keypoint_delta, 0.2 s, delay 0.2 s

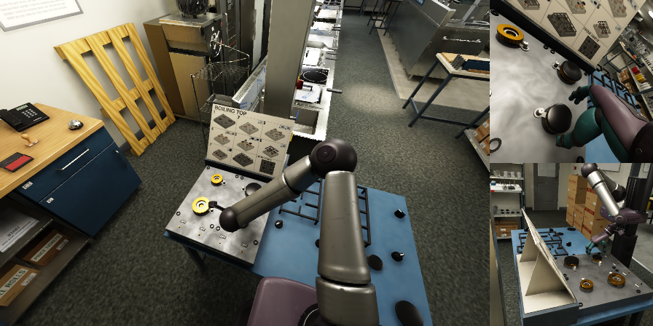R 2 776 369, 0 100 0, 50 0 86, 78, tips 15 -1 125, 24 92 126, 6 92 126, -10 40 60, -22 40 54. Base. Camera 885, 0 75 66, 100 0 0

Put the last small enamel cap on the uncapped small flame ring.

R602490471505500504497500498t500502500i499501500m500500500r500501504l501499505 B500500500
